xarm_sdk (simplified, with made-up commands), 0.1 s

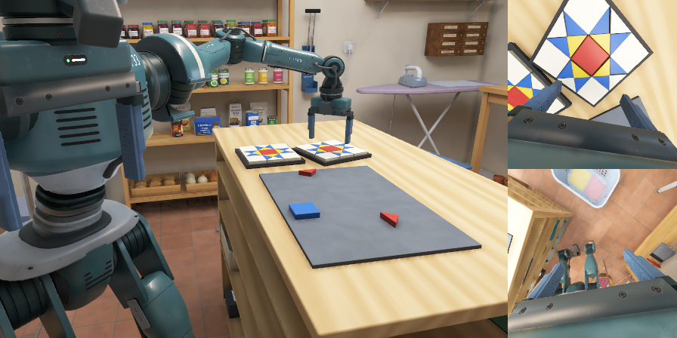R 355 -217 253, 0 0 -100, 0 -100 0, 110. L 223 697 72, 0 1 -100, 100 -4 0, 107. Base. Camera 653 -399 376, -51 79 -33, 84 54 -2
right.set_servo_cartesian([355.3, -216.9, 252.7, -180.0, 0.0, 0.0])
right.set_gripper_position(850)
left.set_servo_cartesian([223.1, 696.8, 72.3, 179.9, -0.5, 87.7])
left.set_gripper_position(830)
base.move(0.0, 0.0, 0.0)

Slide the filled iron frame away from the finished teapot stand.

right.set_servo_cartesian([355.3, -216.7, 252.8, -179.9, 0.0, 0.0])
left.set_servo_cartesian([229.8, 671.2, 62.3, 179.9, -0.5, 101.2])
left.set_gripper_position(850)
base.move(-0.1, 0.2, 0.0)
